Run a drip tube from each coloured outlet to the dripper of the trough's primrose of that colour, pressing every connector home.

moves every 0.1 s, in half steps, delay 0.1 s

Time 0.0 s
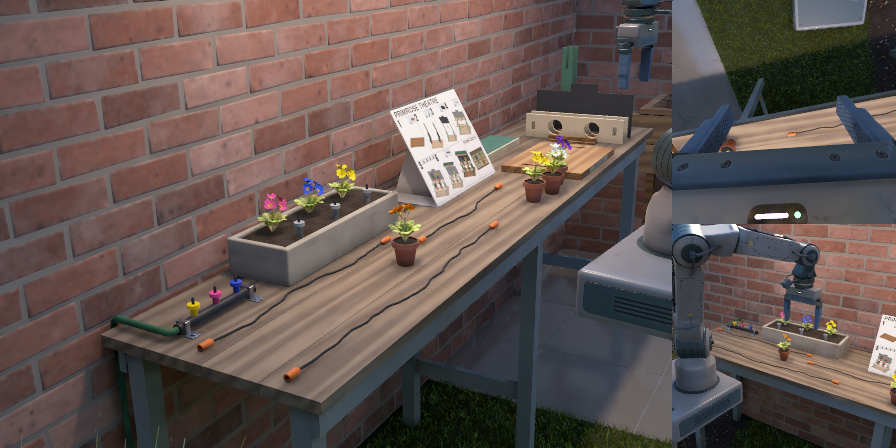C518 R661569697500600500435500424110e693501615

hold
B504500502
B516500508
B532500517
B547501525
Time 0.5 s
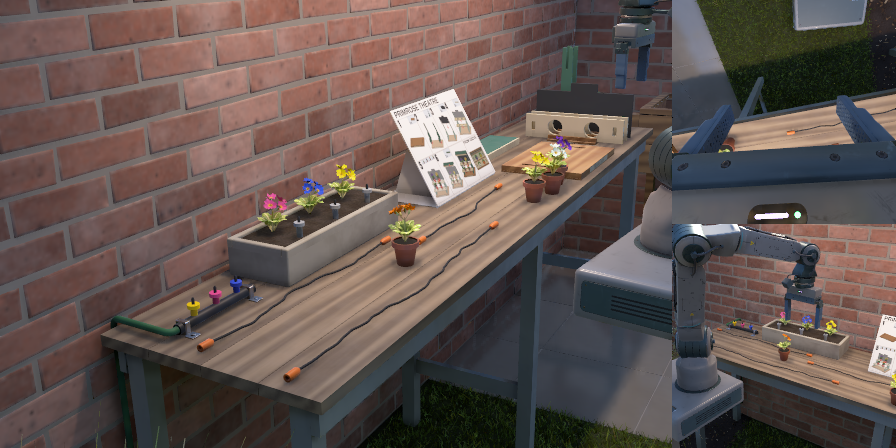C518 R655569700500600501437500423110e688501619

B557502530
B562502532
R498500500 B561502530
B554501527
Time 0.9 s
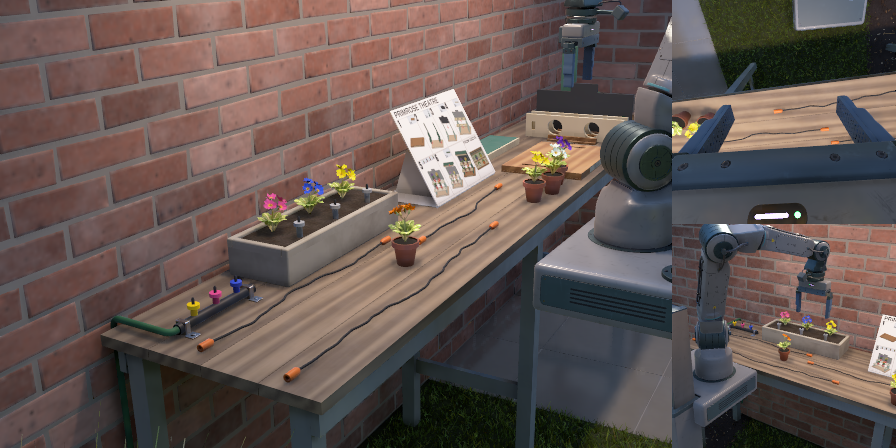C518 R623569715500600500444500417110e667501636

B543501522
B529501514
B514500507
R504498498
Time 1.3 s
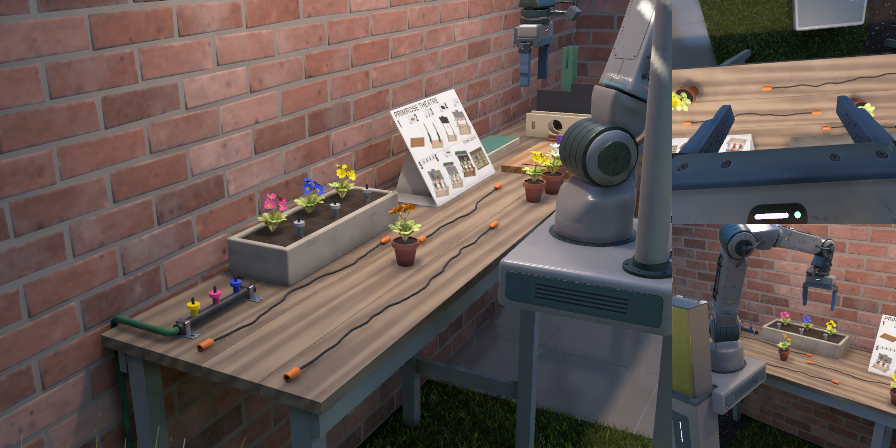C518 R610569720500600500448500415110e655501644

hold
hold
hold
hold
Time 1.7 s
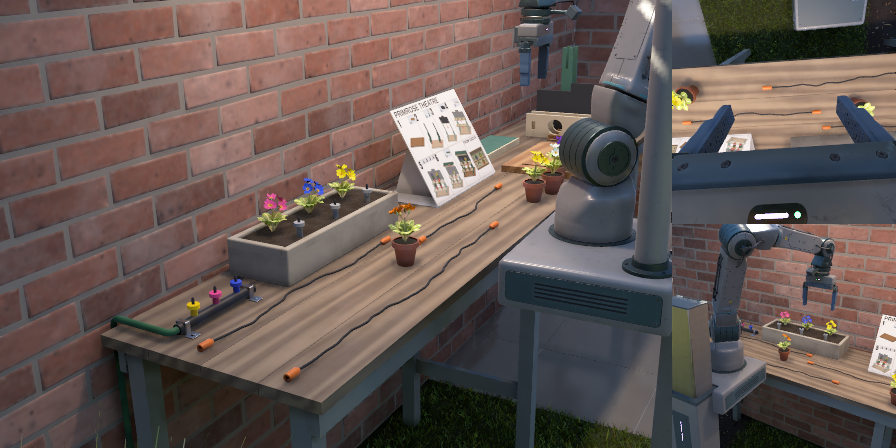C518 R611569720500600500447500415110e655501644

hold
hold
R498498500
R498492500502504500500
R494484497502508500500
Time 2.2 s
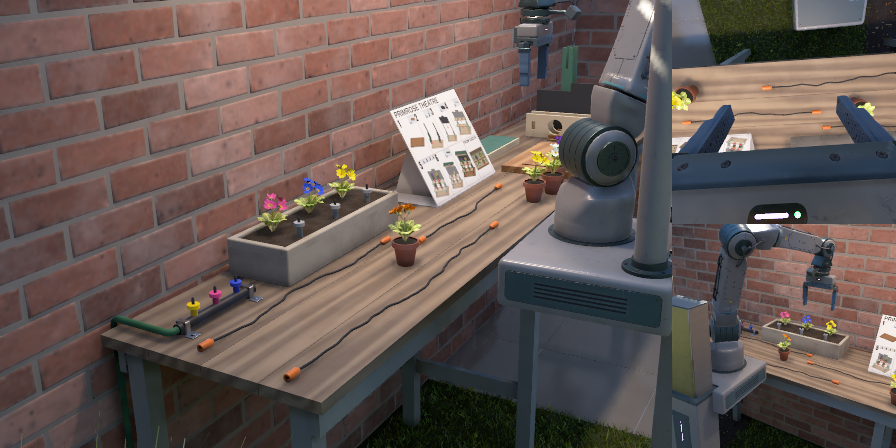C518 R611568720500600500447500415110e655501643

R490476497504512498500
R485470494506516499500e472486477
R481466494506520499500e463482470
R477462491506522499500e455482469
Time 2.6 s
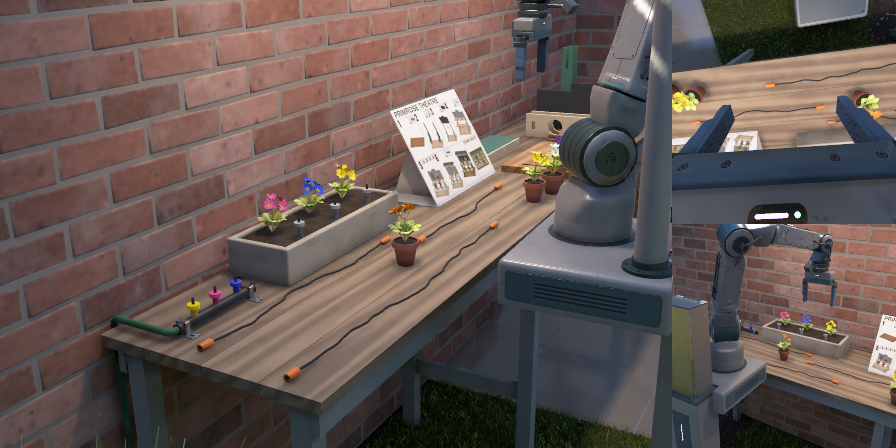C518 R609563719501600504439504421110e650499639

R469460493506526499500e451482471
R463460492506528499500e443482472
R454464493506530499500e434484477
R446472494504532498500e425486482
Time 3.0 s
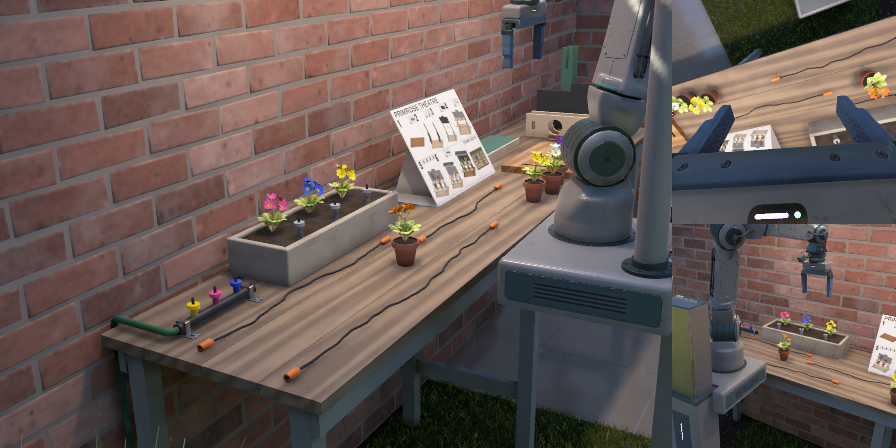C518 R601555717503600508424508435110e639495634

R438484497502534498500e420488492
R434494501500536498500e415492501
R429506505496536498500e412496511
R429520508492538497500
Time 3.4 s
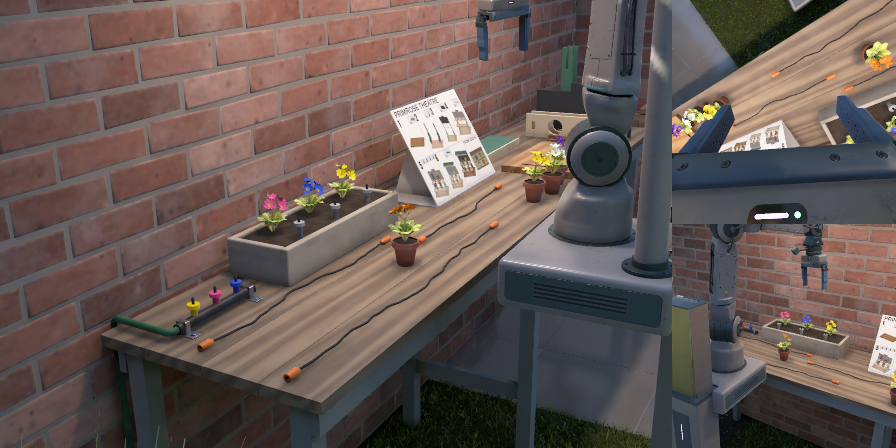C518 R590553717506599508412509453110e622493633

R426536512490538499500
R428548516488538501500e424512548
R432558519484538502500e435518559
R437568523479542504500e444522574
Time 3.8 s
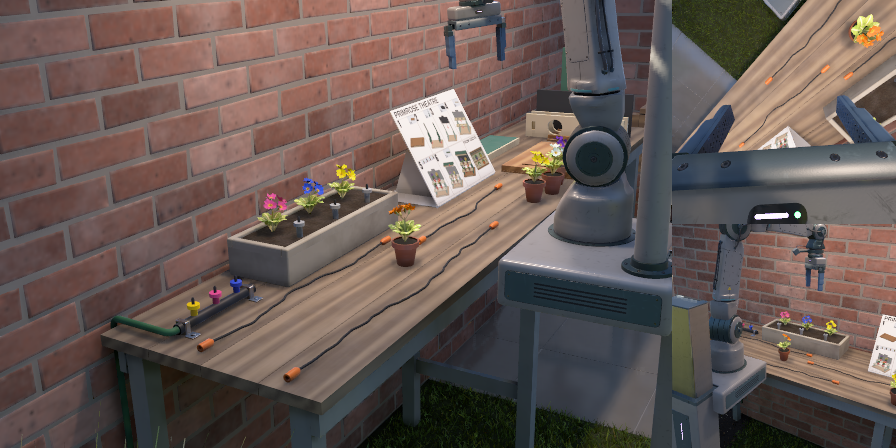C518 R574561720508600497402507480110e606496642

R437578525475542505500e449528581
R445576524475540507500e463530583
R453574521473538507500e475534584
R459572522473538509500e487536585
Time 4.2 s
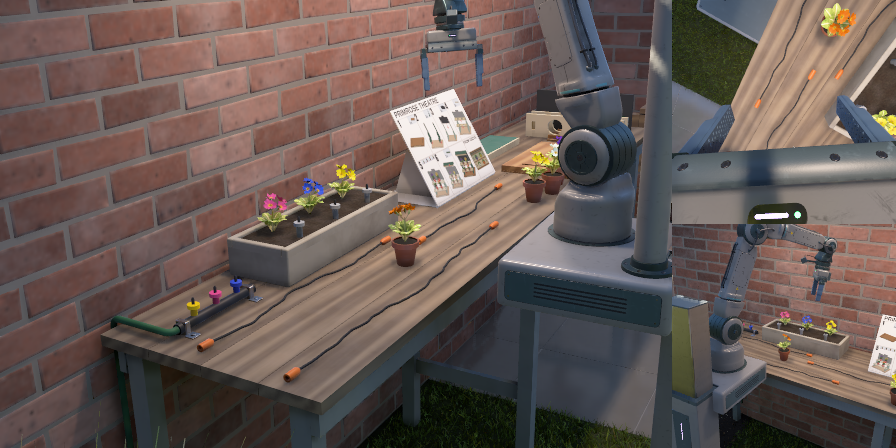C518 R562577725501598478400502507110e598502659

R464568520471538511500e499538584
R470560521471536511500e508538579
R476550520473534511500e516538574
R478544518475532511500e521536567
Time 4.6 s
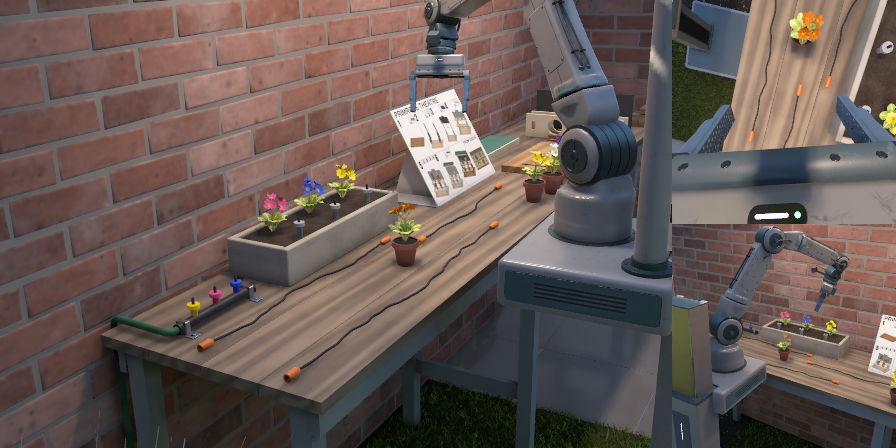C518 R557588729488592462404500529110e598510676

R482534516475530511500e526534559
R486526515477526512500e525532553
R488520515481522510500e526528543
R491516513483518508500e522524535
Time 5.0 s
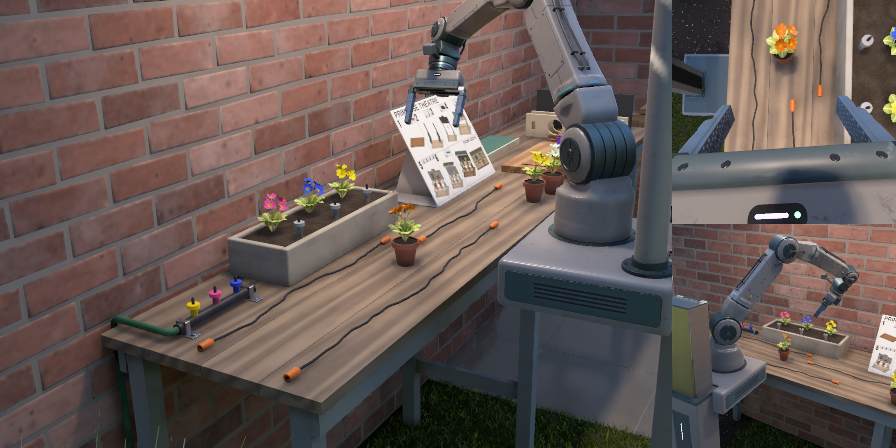C518 R553595732471582450413499549110e603516686

R493510509487514507500e519518526
R497506508489510505500e516512518
R498502504494506503500
hold
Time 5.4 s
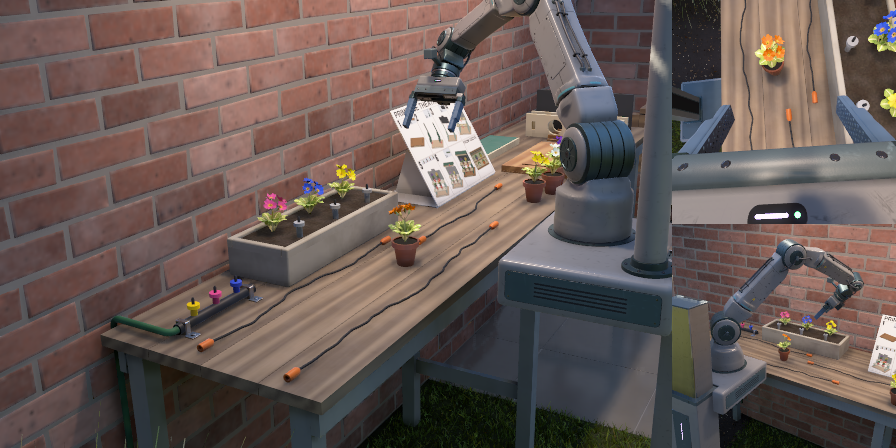C518 R552597734464577447417500556110e606519691

R500500500
hold
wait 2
R500502500
R500508500e502508498
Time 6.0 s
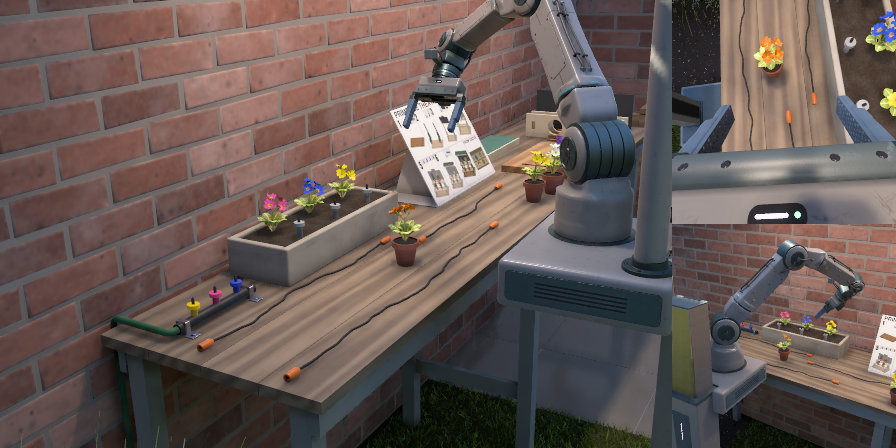C518 R552597734464577447417500556110e606519691

R500520500e502520498
R500530500e502532498
R500540500e500538498
R500548500e500544500
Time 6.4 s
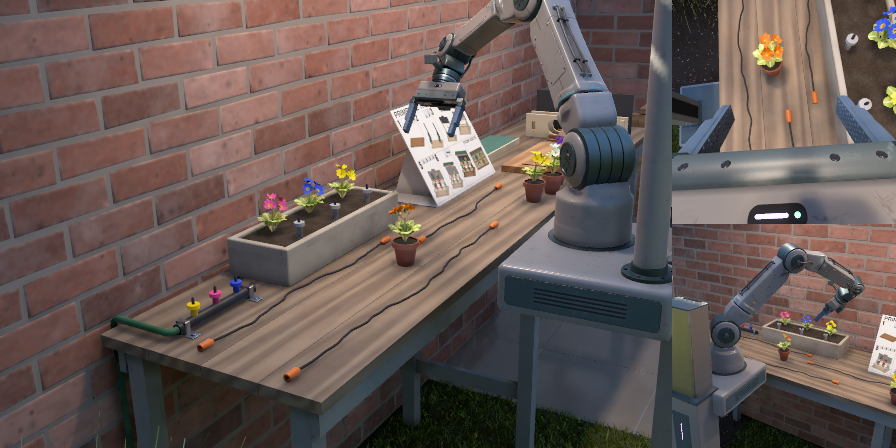C518 R552602734464577447417500556110e607525691

R500556500e500546502
R500552500e500544502
R500542500e500540498
R500538500e500540498
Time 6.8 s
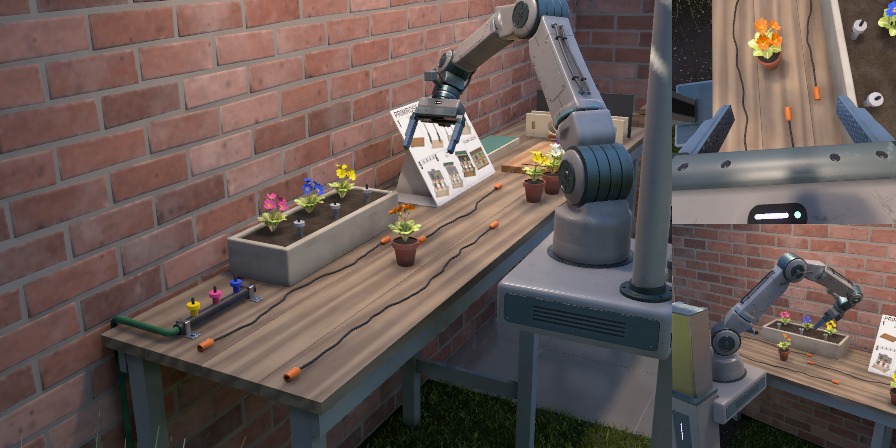C518 R552612734464577447417500556110e606534691

R500538500e500540498
R500540500e500540498
R500542500e500542498
R500542500e502544498
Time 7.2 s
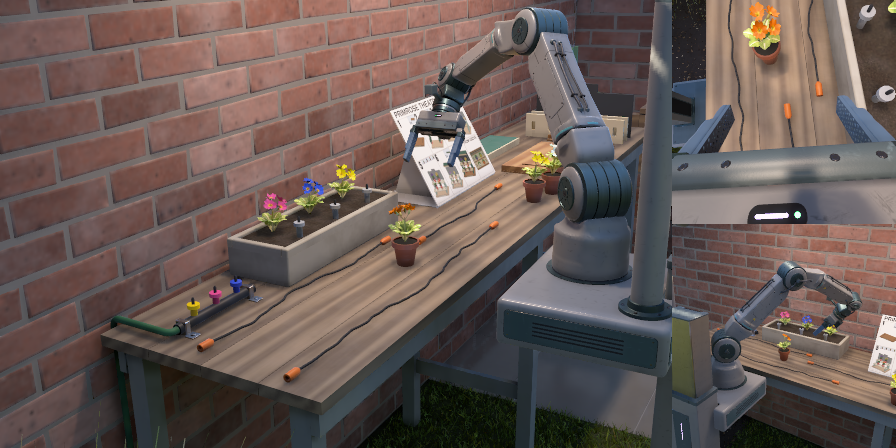C518 R552620734464577447417500556110e606542691

R500544500e502544498
R500542500e500542498
R500544500e500542500
R500542500e500542500
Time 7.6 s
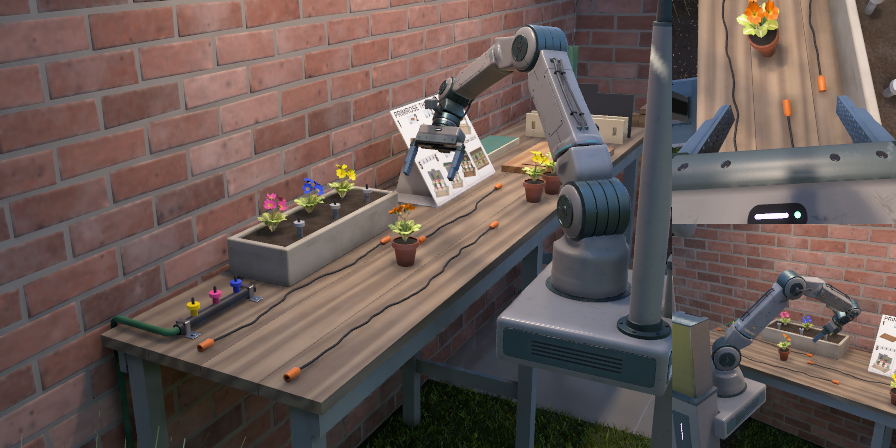C518 R552630734464577447417500556110e606551691

R500544500e500542500
R500540500e500540498
R498540500e500540498
R500538500e500540498
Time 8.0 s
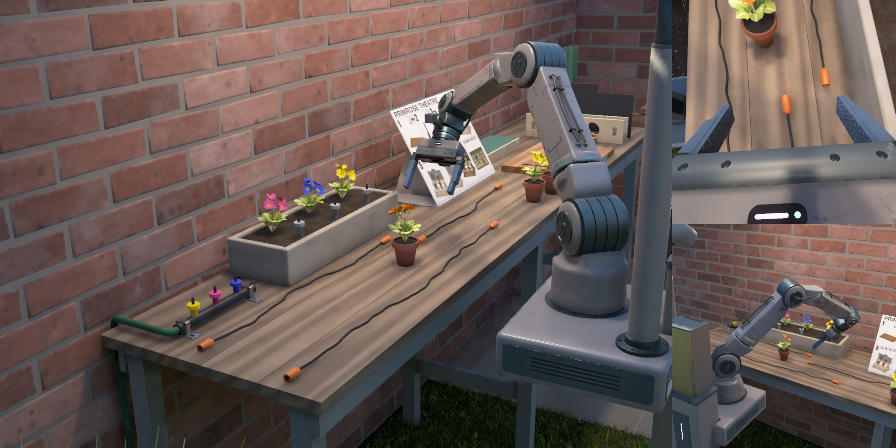C518 R552637734464577447417500556110e606559691

R500540500e500542498
R500542500e502542498
R500544500e502542498
R500542500e500542498
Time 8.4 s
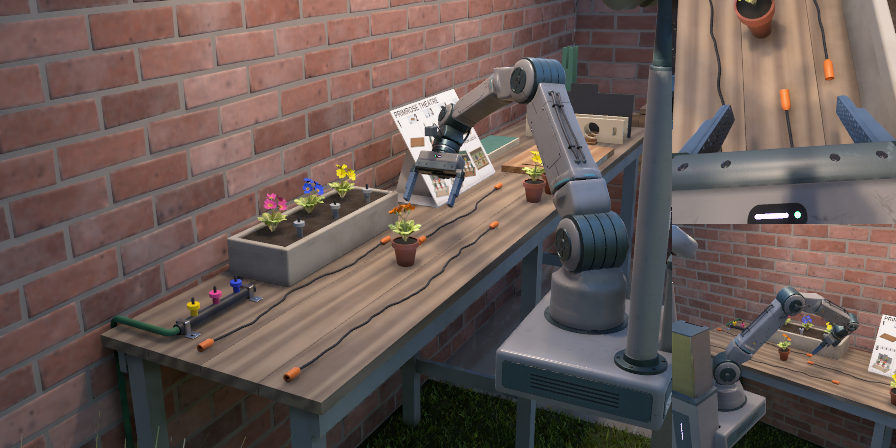C518 R552646734464577447417500556110e606568691

R500534500e500540496
R500522500e501532494
R500510500
hold
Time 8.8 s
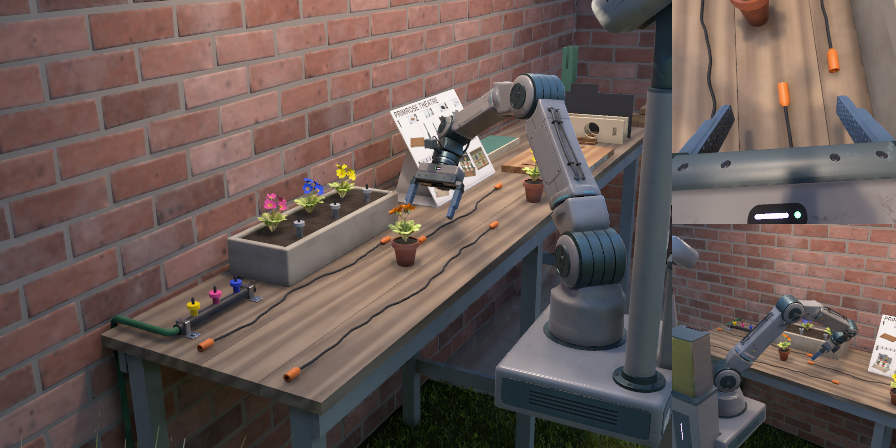C518 R552652734464577447417500556110e606574691

hold
hold
hold
R492516485500498500460
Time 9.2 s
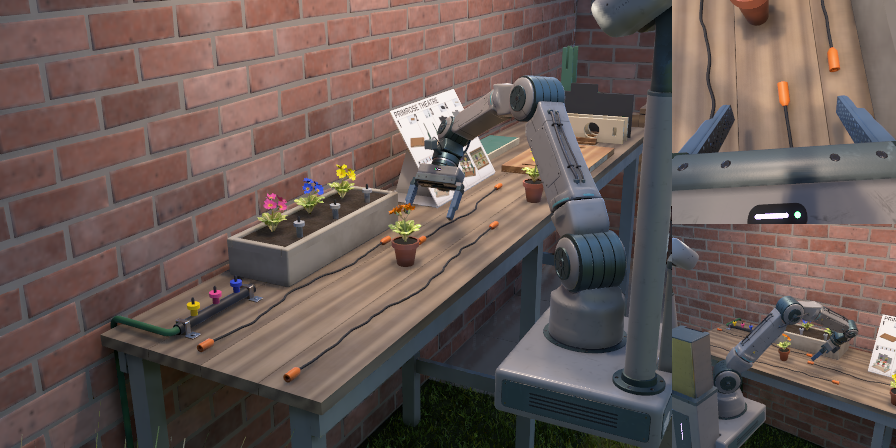C518 R552652734464577447417500556110e606574691

R485530472500496500460
R479542468500494502460
R483546472502494502460
R486548478502496500460
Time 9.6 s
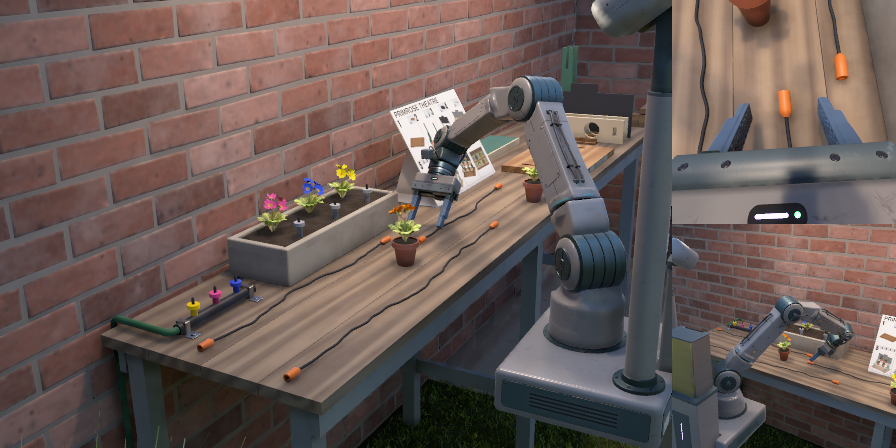C518 R549659729465576446415500553070e605574691

R490540483
R495530491
R498520496
R500512500
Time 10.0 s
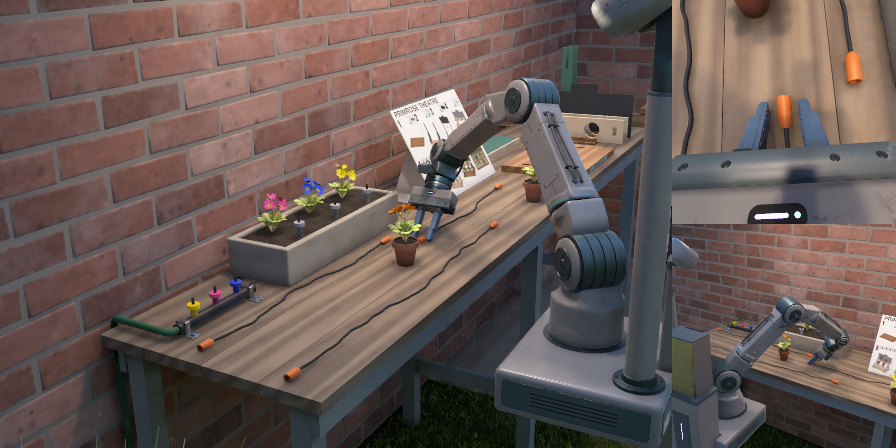C518 R547666726466577446415499553030e603576692

R500506500
R500506500500500500470
hold
hold
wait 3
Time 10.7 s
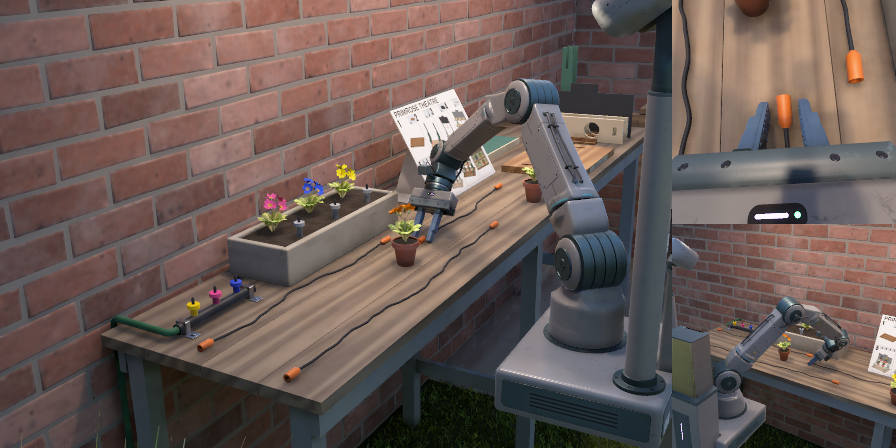C518 R547666726466577445415500553020e603576692

R498506500500500500500
hold
hold
hold
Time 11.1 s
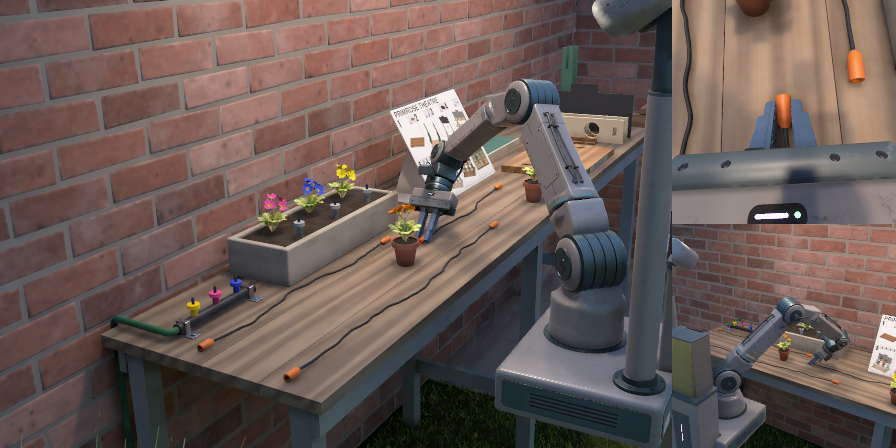C518 R547666726466576445415500552015e603576692

R498492500504498500500
R498478502506496501500
R500456502512492503500
R496444500516490504500
R473436493520486504500
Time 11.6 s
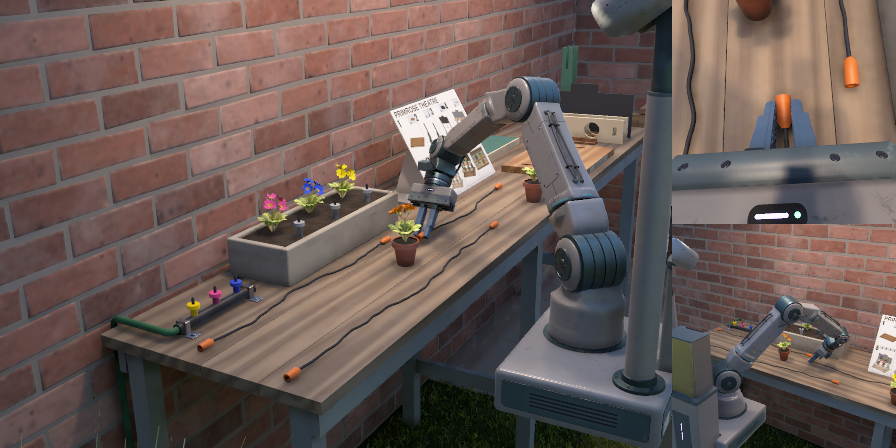C518 R547658727467580449413495548015e604572687

R444438482520484504500
R418442473520484504500
R407446468520486504500
R402452461521486506500
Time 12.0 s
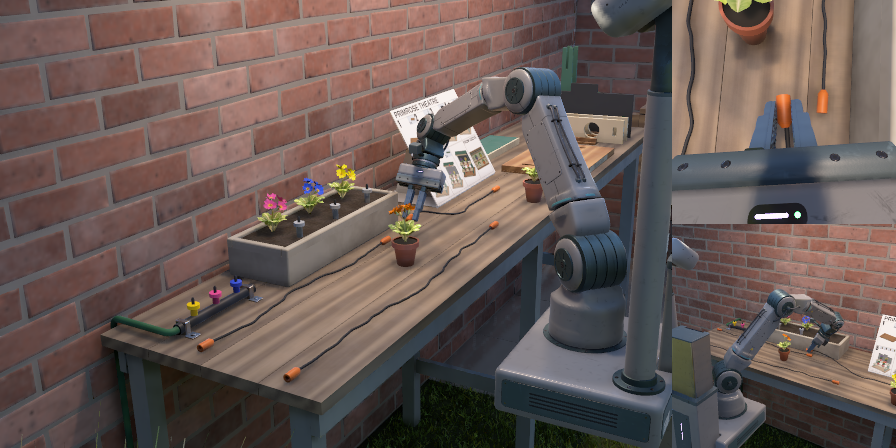C518 R535648723470585456409487539015e599567680

R402458455521486506500
R405462446521486506500
R408466438522486504500
R415474427522484504500
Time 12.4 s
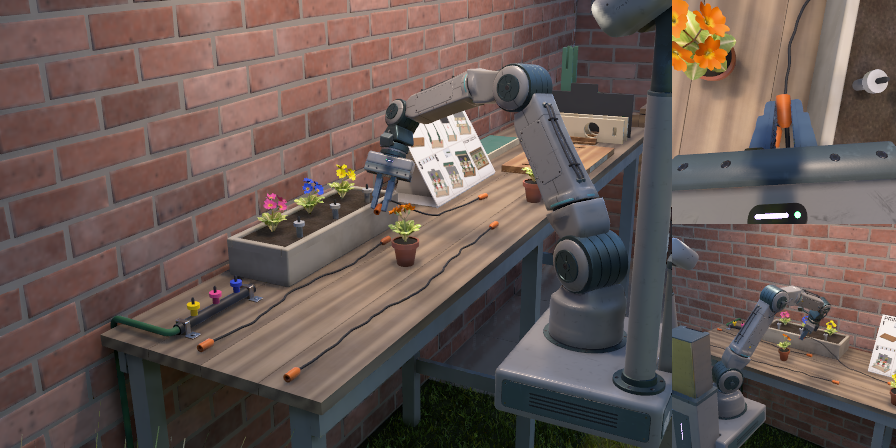C518 R516640713470589466406479527015e593564672

R420478417522484504500
R429484410521486506500e487484454
R434486406521486506500
R442490403520486504500
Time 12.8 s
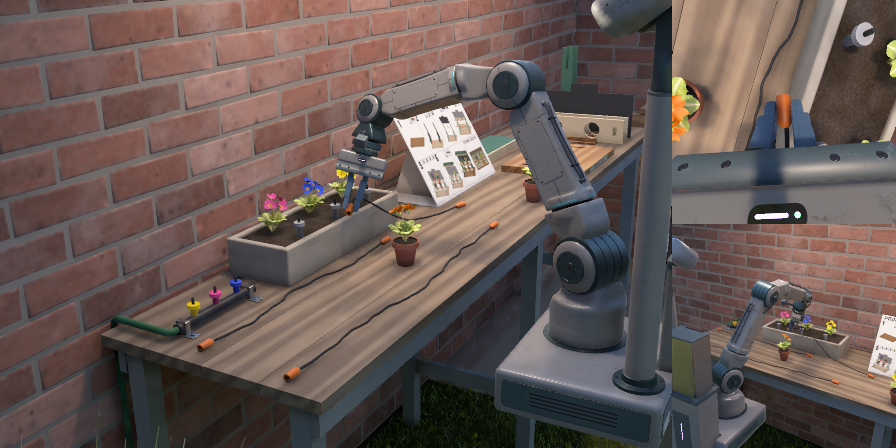C518 R500635696471593477405473513015e589561662

R444492400520484504500
R447496396522484504500
R449496396521484506500
R451498394521486506500
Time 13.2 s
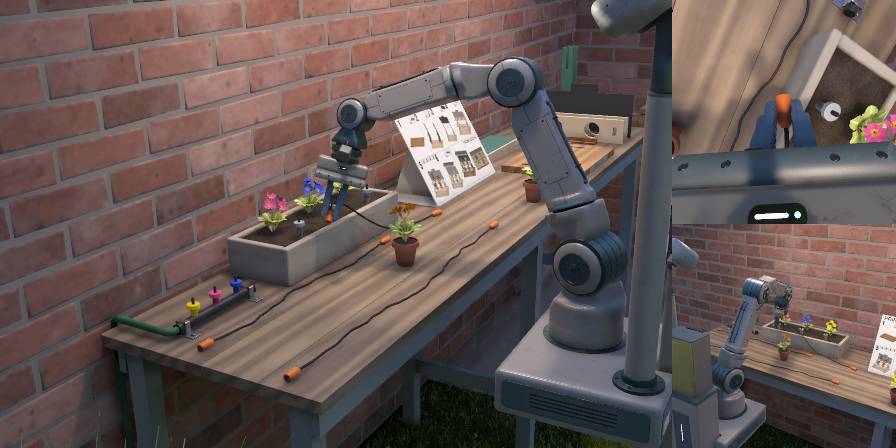C518 R489634676470595488405469499015e586558652

R453498396520486504500
R455500395520486504500
R455502395522484504500
R455502393521484506500
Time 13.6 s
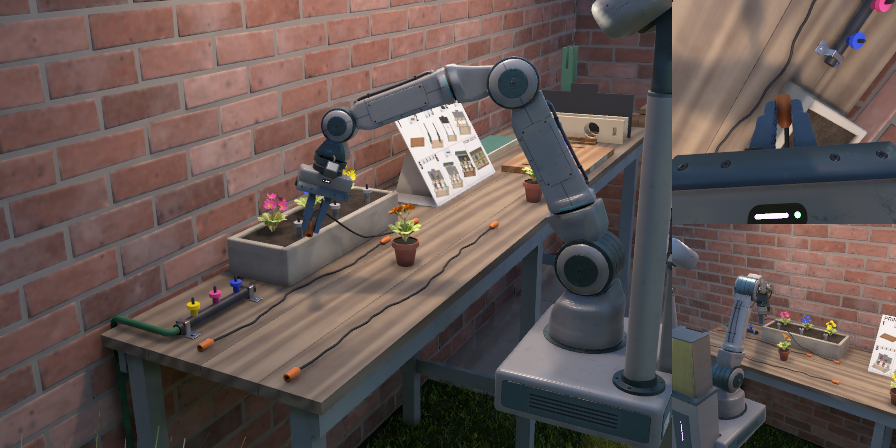C518 R479634655467595498407468485015e582558643

R455502393521484506500
R455502395519486506500
R455502395520486504500
R453502392522486504500
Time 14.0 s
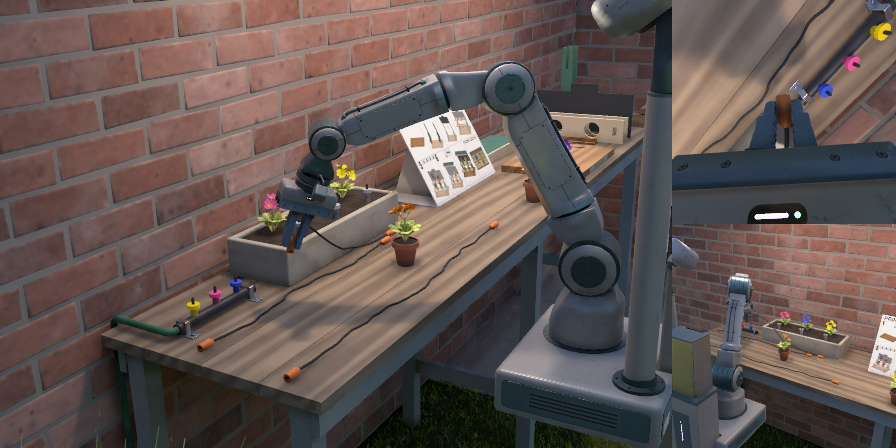C518 R469634631463593509411468469015e576560634

R453504394522484504500e453524455
R453504396521484506500e451528455
R452504402521486506500
R450506406521486506500
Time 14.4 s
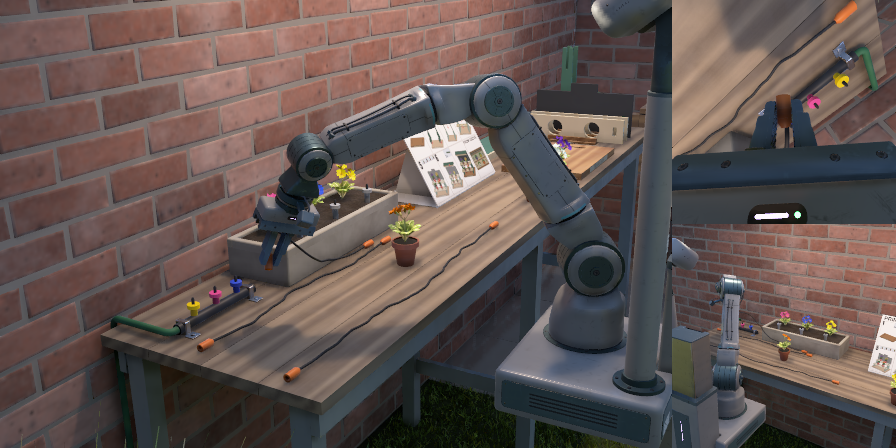C518 R459635610459589519416471455015e566566625

R451506416521484506500
R453506431520484504500
R455506447520484504500
R457506469521486506500
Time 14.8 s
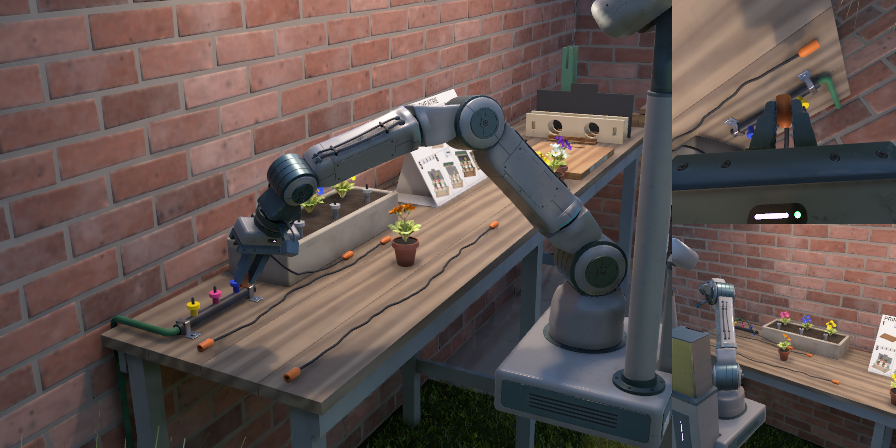C518 R449636595454585527422476442015e556574614

R460508494521486506500
R465508528521484506500
R470508559522484504500
R477508584522484504500
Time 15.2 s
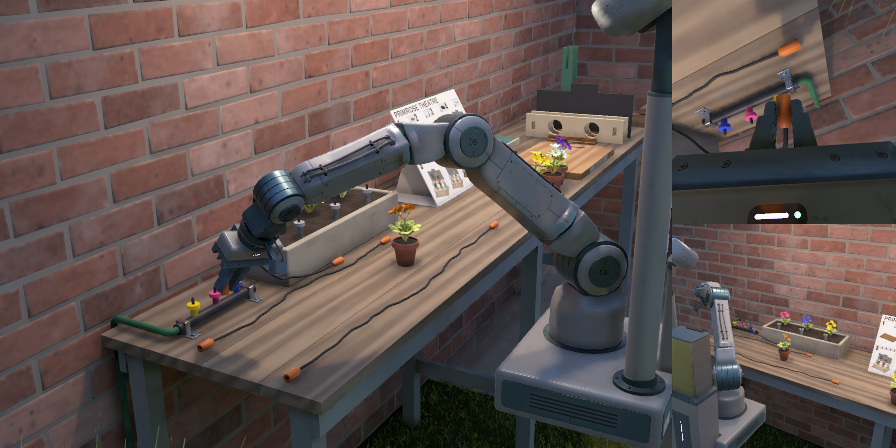C518 R442638599448578534429483431015e553578612

R479508598519486506500
R481512607519486506500
R480512609520486504500
R481512599522484504500
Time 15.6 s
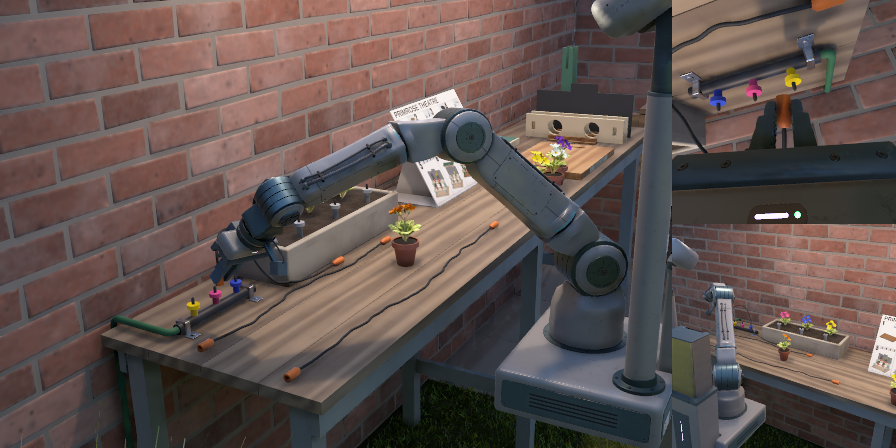C518 R438640617442572538436489424015e554575619

R481514584522486504500
R480516554518488504500
R479518528512492503500
R485512510
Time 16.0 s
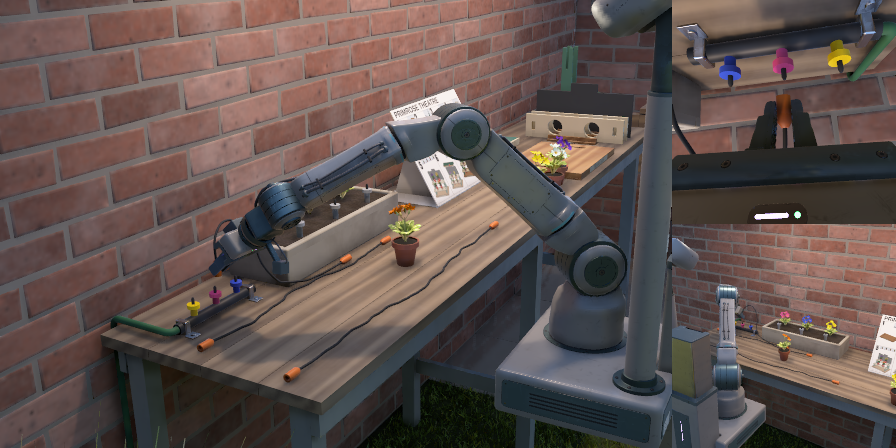C518 R434644632436565542444499417015e553576621

R494504503
hold
hold
R501506492
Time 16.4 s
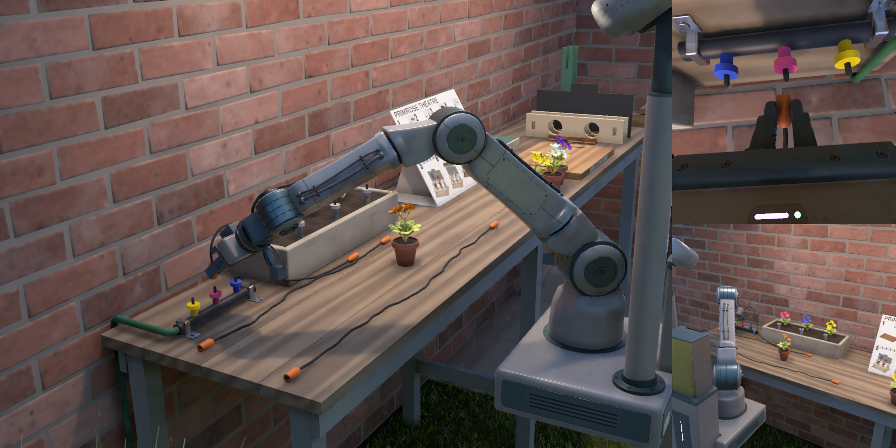C518 R433644632436564542445500417015e552577621

R503514486
R503516488
R500512496
R500512502e495504506
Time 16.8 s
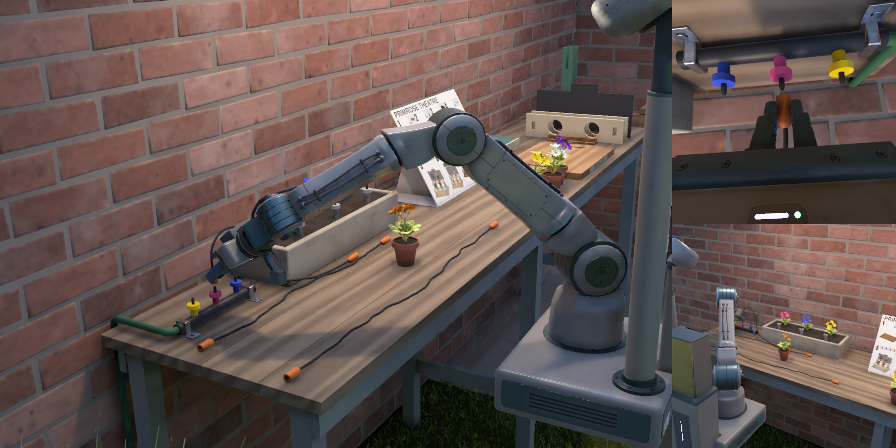C518 R433647630436564542445500417015e552578620

R500516500
R500518500
R500522498
R500532500498498496500
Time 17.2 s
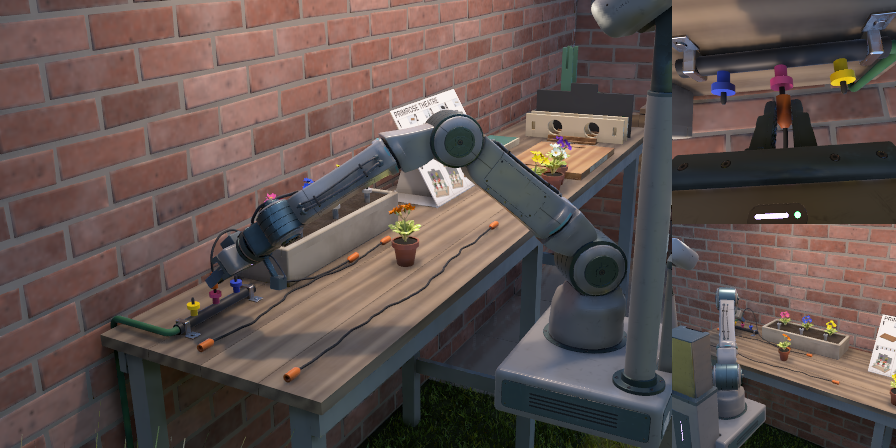C518 R433649630436564543445499417015e551578620

R498544500497498494500
R498546502497500492500
R498552502497500492500
R496550502
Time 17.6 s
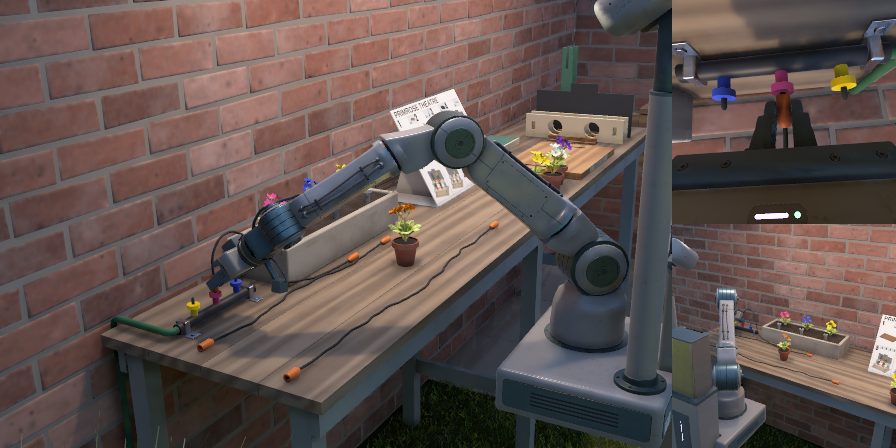C518 R433651630436564542445500417015e550579620

R498542502
R498528500497500494500
R498514500498500496500
R498502500500500498500
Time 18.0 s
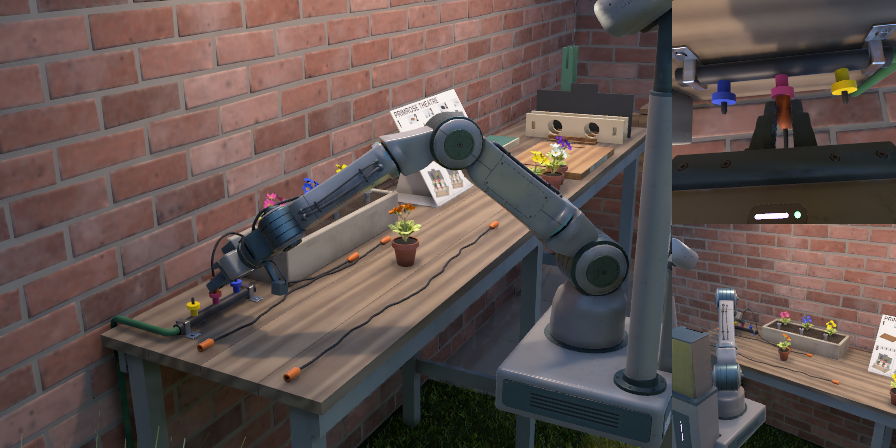C518 R433651630435564542445499417015e550579620

R498494500
R500492500
hold
hold
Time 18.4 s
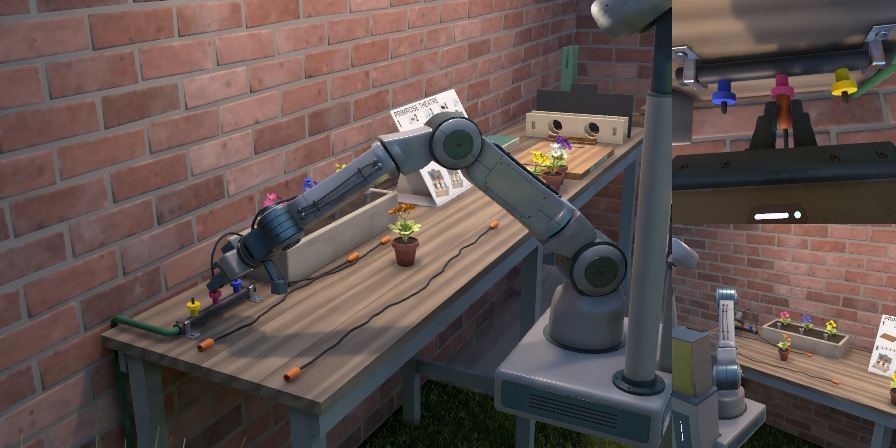C518 R433651630436565542445500417015e551579620

R500492500502500502515
hold
R500498500500500500500
hold
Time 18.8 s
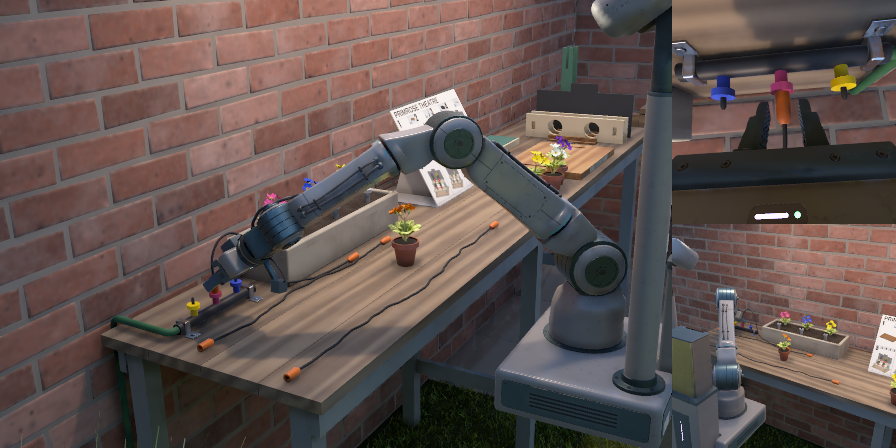C518 R433650630436564542445500417030e551579620

R506500497500498498515
R517498488503496494500
R530492479505490488500
R543488472508484483500
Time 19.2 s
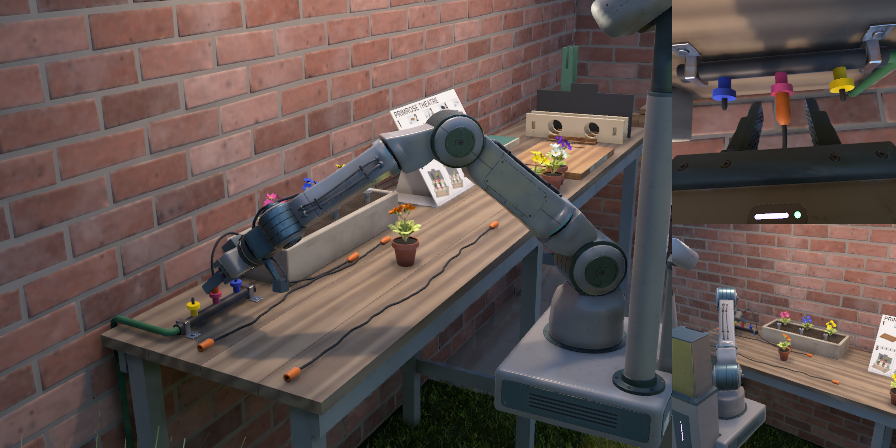C518 R436650628437566541448503415045e553577620

R553484473510478477500
R554484480513474473500
R553486494515474471500
R552488506513474471500
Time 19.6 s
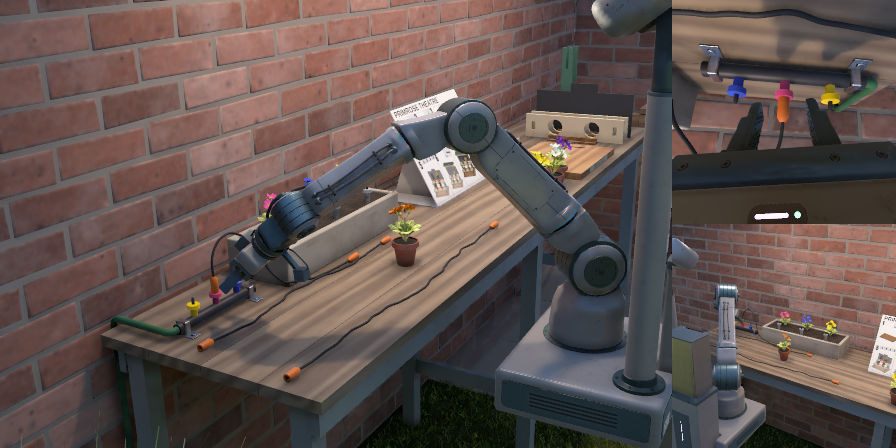C518 R445647624441572537462517409045e559570623

R553488514513474471500
R552488522513472471500
R553492530513472471500
R553494536513474471500
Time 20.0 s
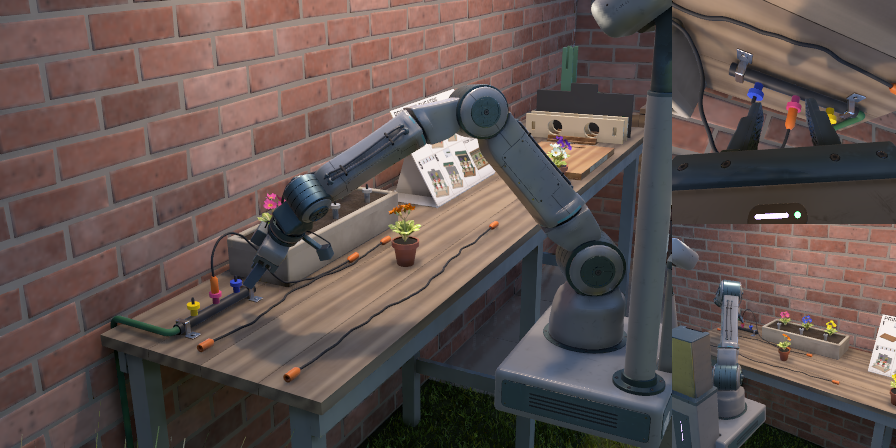C518 R457645628451580534487532406045e566566629

R550494542513474471500
R550492544513474471500
R551494550513474471500
R551494552515474471500
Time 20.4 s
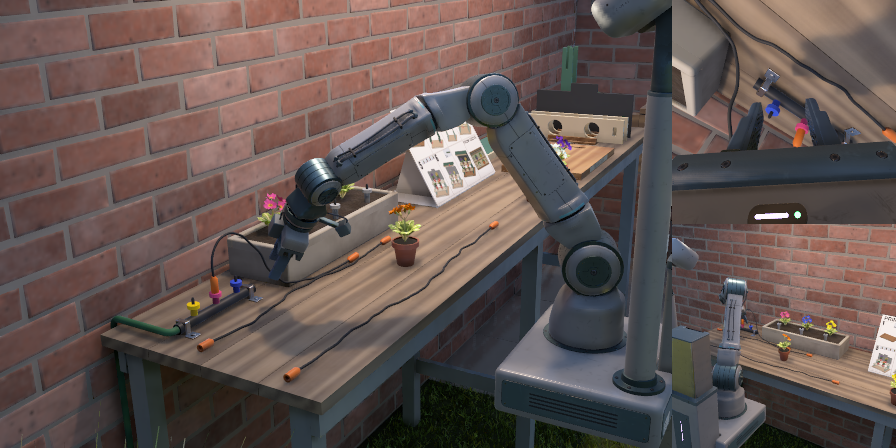C518 R467643637461586534511541409045e571562634

R548496555515474471500
R548496557513472471500
R548498559513472471500
R548496559513474471500e519494526
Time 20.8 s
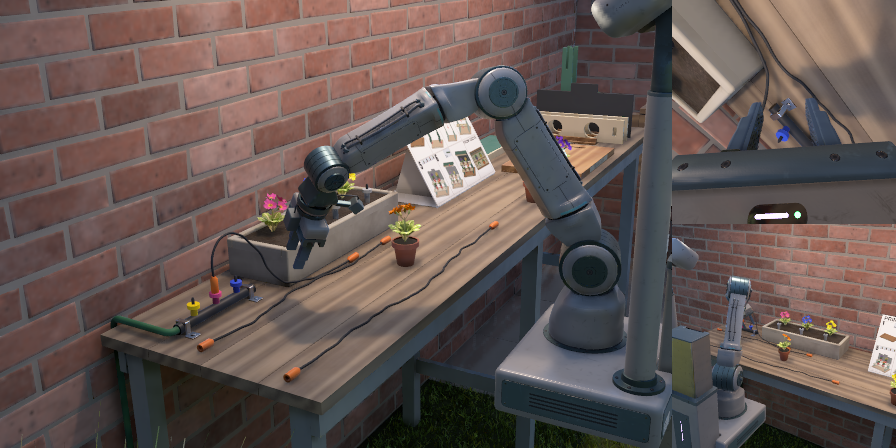C518 R477642648471589536537545418045e576560638

R546498559513474471500
R546498563513474471500
R546500563515474473500
R544500561515474471500
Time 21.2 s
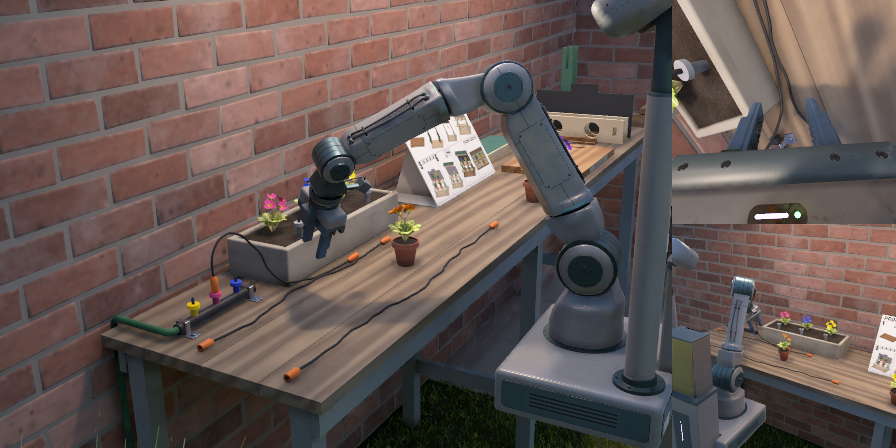C518 R486642661482590540559542431045e580559643

R542500561513474471500
R540502561513474471500
R538504560515474473500
R534504558515472471500
